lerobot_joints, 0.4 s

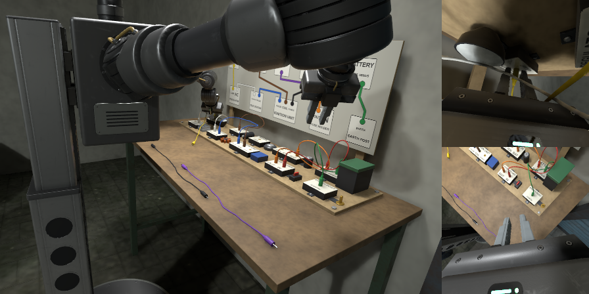R joints 129 70 -108 119 -66 25 88, 470 -345 274, 26 46 -85, 87 -50 0, 20. L joints 96 49 -123 83 -59 -40 -4, 632 573 55, 45 57 -69, -78 62 1, 20. Torso joints 737. Base. Camera -32 -836 415, 43 84 -33, 90 -43 6
{"right_j1.pos": 128.6, "right_j2.pos": 70.5, "right_j3.pos": -108.1, "right_j4.pos": 119.3, "right_j5.pos": -66.4, "right_j6.pos": 24.5, "right_j7.pos": 87.8, "right_grip.pos": 18, "left_j1.pos": 95.6, "left_j2.pos": 49.1, "left_j3.pos": -123.3, "left_j4.pos": 83.5, "left_j5.pos": -58.5, "left_j6.pos": -39.7, "left_j7.pos": -4.5, "left_grip.pos": 19, "t1.pos": 736.7, "forward.pos": 0.0, "left.pos": 0.0, "turn_left.pos": 0.0}

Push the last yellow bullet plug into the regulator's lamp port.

{"right_j1.pos": 128.5, "right_j2.pos": 70.6, "right_j3.pos": -108.2, "right_j4.pos": 119.4, "right_j5.pos": -66.3, "right_j6.pos": 24.4, "right_j7.pos": 87.7, "right_grip.pos": 18, "left_j1.pos": 106.0, "left_j2.pos": 50.5, "left_j3.pos": -120.5, "left_j4.pos": 95.1, "left_j5.pos": -75.2, "left_j6.pos": -30.5, "left_j7.pos": 5.9, "left_grip.pos": 19, "t1.pos": 738.1, "forward.pos": 0.0, "left.pos": 0.0, "turn_left.pos": 0.0}
